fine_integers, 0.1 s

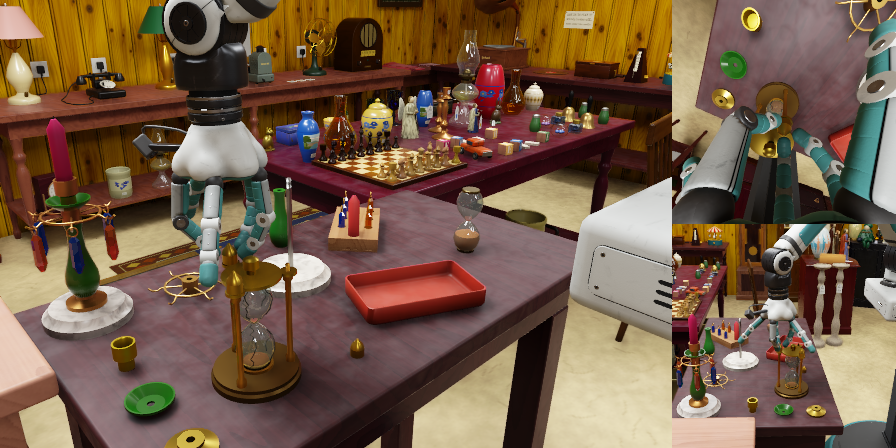R 523 331 162, -5 0 -100, -36 -93 2, 21, tips 0 -18 146, 112 -36 129, 11 15 147, -11 15 147, -113 -37 129. Camera -24 628 433, 71 -60 -37, -65 -76 0
52303,33096,16194,30753,-5746,-792,2146,0,-1848,14624,11249,-3645,12907,1112,1540,14660,-1106,1510,14652,-11251,-3658,12931

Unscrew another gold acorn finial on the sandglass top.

52280,33124,16078,29098,-11227,-705,2143,0,-1857,14625,11197,-3678,12961,1118,1525,14581,-1030,1533,14676,-11278,-3672,12904
